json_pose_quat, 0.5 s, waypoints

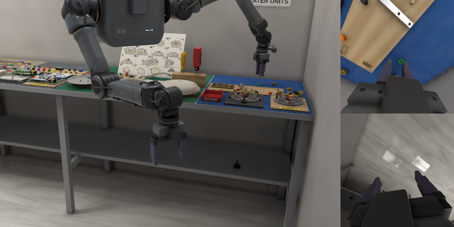R 586 -119 -3, 0 0 -100, 0 -100 0, 94. L 39 816 80, -1 1 -100, -97 26 1, 30. Base. Camera 1499 -657 531, -81 48 -34, 50 86 2
{"right": {"position": [0.586, -0.119, -0.003], "rotation": [0.000, -1.000, 0.000, 0.000], "gripper": 0.094}, "left": {"position": [0.039, 0.816, 0.080], "rotation": [0.000, 0.608, -0.794, -0.005], "gripper": 0.030}, "base": [0.000, 0.000, 0.000]}

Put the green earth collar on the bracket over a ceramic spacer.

{"left": {"position": [0.026, 0.843, 0.065], "rotation": [0.003, 0.608, -0.794, -0.002]}}
